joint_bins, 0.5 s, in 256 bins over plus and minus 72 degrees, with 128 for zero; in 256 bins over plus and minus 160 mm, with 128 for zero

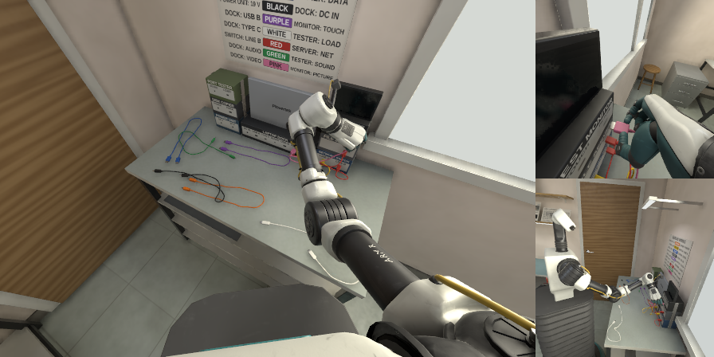R joints 46 -3 58 -51 -101 124, 593 -353 1001, 39 -30 -87, -55 -84 4, 7, tips 16 31 107, 18 62 109, 7 45 63, -10 43 56, -22 42 51. Torso joints 396. Base. Head -6 51. Camera 74 -11 1492, 62 -7 -78, -11 -99 0

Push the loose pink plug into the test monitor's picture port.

133 129 118 129 130 134 0 128 128 128 128 128 128 128 128 128 128 128 128 128 128 128 128 128 128 128 128 128
